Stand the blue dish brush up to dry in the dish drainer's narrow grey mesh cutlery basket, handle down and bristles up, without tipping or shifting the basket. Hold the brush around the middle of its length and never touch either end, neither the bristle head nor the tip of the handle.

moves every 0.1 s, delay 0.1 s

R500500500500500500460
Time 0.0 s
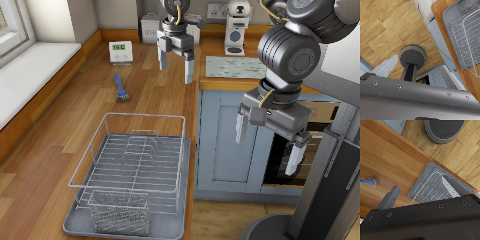C536 R498600446500600500565500424110e513500499 L544600357500600500435500576110e596494338

R497502505501498500460
R491505512502495501460
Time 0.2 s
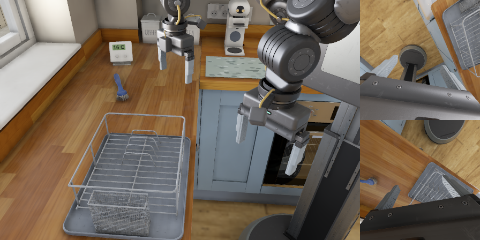C536 R498600446500600500565500424099e513500499 L544600357500600500435500576110e596494338

R482510523503490502460
R474515532504487503460
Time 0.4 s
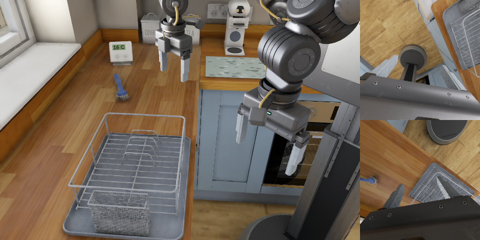C536 R495602450499600502569502428070e513502500 L544600357500600500435500576110e596494338

R469519539505483504469
R466521544506482505500
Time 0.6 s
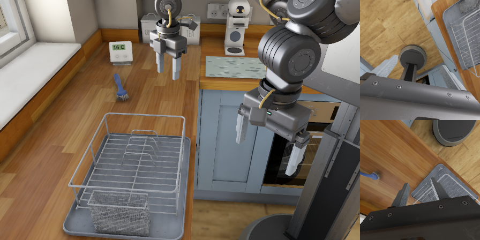C536 R489605457497600505576506435041e512505504 L544600357500600500435500576110e596494338

R465521546506480505500
R465522547507480505500
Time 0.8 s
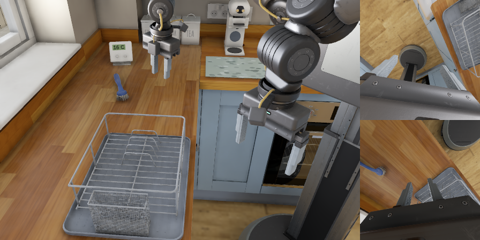C536 R484608464494600507582509443039e512507505 L544600357500600500435500576110e596494338

R465522548506480506500
R465522548506480506500
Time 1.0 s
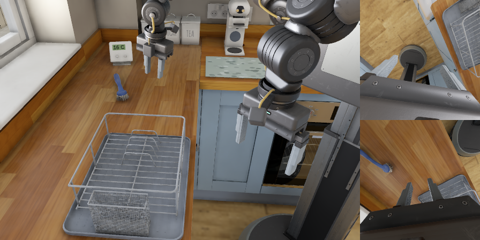C536 R476613475489599510589515458039e513513512 L544600357500600500435500576110e596494338

R465521548506480506500
R465521549506479506500
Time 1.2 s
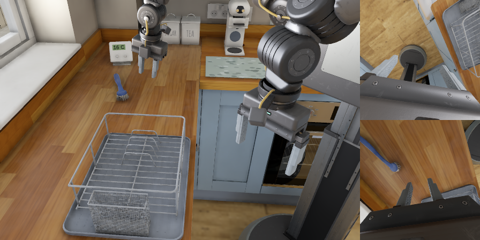C536 R470618484484598512594519471039e514518516 L544600357500600500435500576110e596494338

R466520548505480506500e508518520
R466520548505480506500e508516518
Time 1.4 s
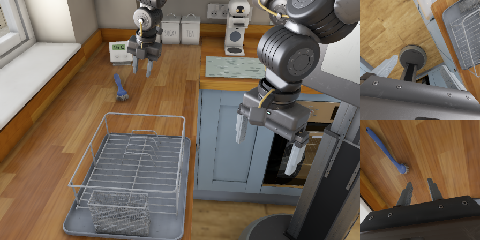C536 R465621491480597513596522481039e514520518 L544600357500600500435500576110e596494338

R465519548505480507500e507514515
R465519548505480507500e506514513
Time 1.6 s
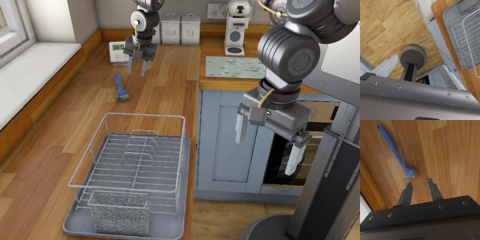C536 R457626502474596512596527498039e516524523 L544600357500600500435500576110e596494338

R466518545504481506500e503513509
R469516541504482506500
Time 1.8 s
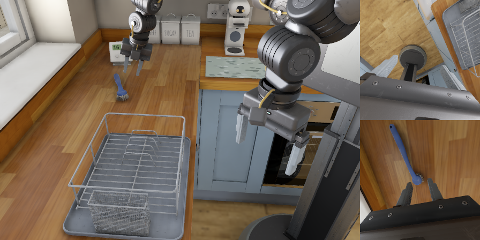C536 R452628509470595512595529508039e517526525 L544600357500600500435500576110e596494338

R474512533503485505500
R480509526502489505500
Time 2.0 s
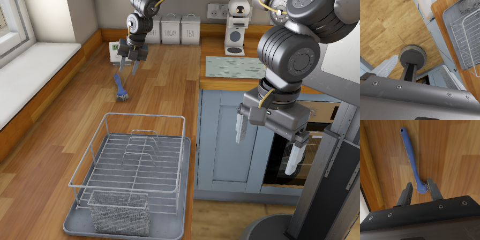C536 R445632518465593510592533521039e517529526 L544600357500600500435500576110e596494338

R487505516501493503500
hold
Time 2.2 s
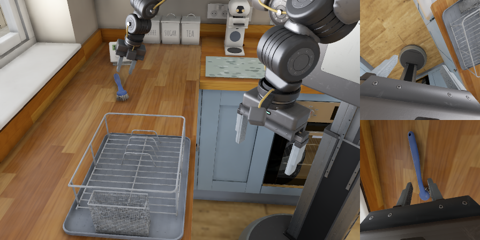C536 R443634522462592508590534526039e517531527 L544600357500600500435500576110e596494338

hold
hold
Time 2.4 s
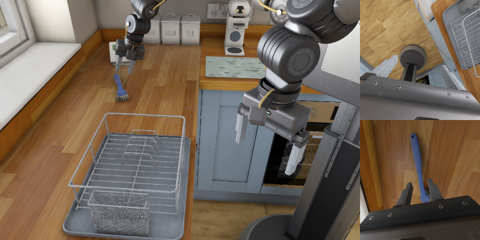C536 R442634522462592508590534527039e517531527 L544600357500600500435500576110e596494338

hold
R500499500
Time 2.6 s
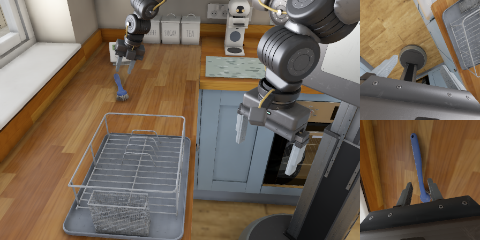C536 R442633522462592508590535527039e517531527 L544600357500600500435500576110e596494338

R500499500
R500499499
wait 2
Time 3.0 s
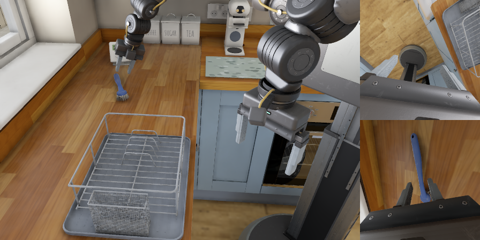C536 R442633522462592508590535527039e517531527 L544600357500600500435500576110e596494338

hold
R498508501
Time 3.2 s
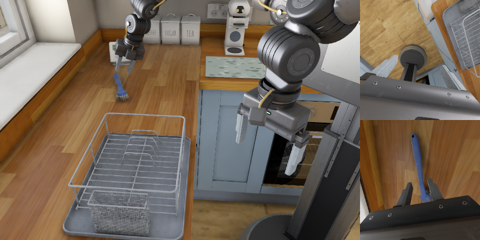C536 R442633522462592508590535527039e517531527 L544600357500600500435500576110e596494338

R495517502
R491526501
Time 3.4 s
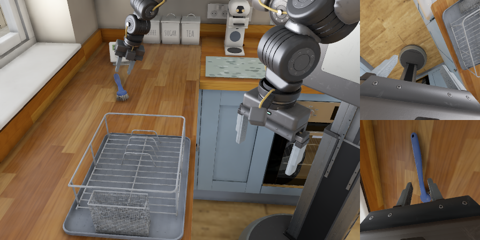C536 R442635522462592508590535527039e517532527 L544600357500600500435500576110e596494338

R489529499
R489529498
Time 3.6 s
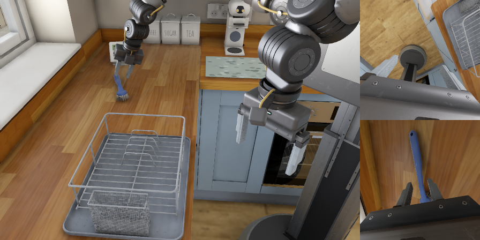C536 R439641522462592508590535527039e515541528 L544600357500600500435500576110e596494338

R491525498
R493519498
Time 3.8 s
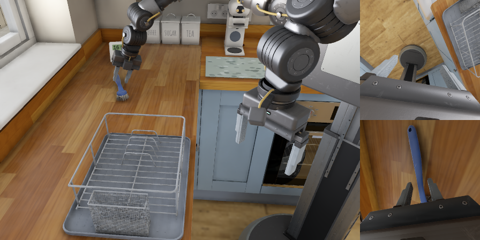C536 R437647522462592508590534527039e515549528 L544600357500600500435500576110e596494338

R496514499
R498508499
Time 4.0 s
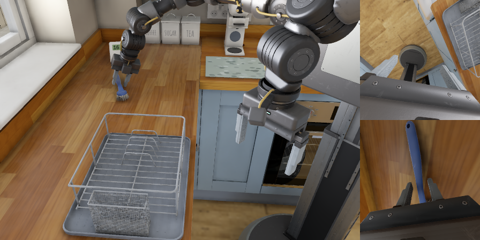C536 R436650522462592508590534527039e516556529 L544600357500600500435500576110e596494338

hold
R500500499
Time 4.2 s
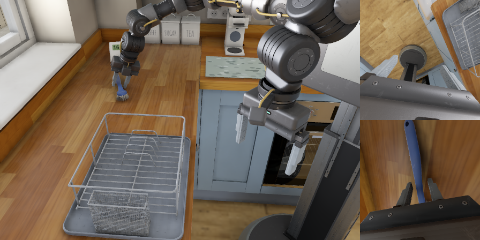C536 R436651522462592508590535527039e516558529 L544600357500600500435500576110e596494338

R500499499500500501461
hold
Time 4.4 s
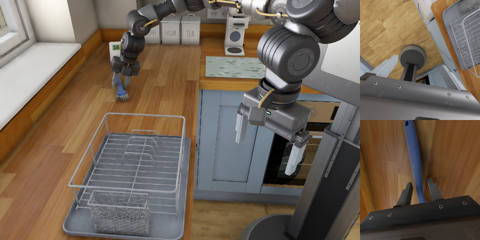C536 R436651522462592508590535527039e516558529 L544600357500600500435500576110e596494338

R501499500500500500500
hold
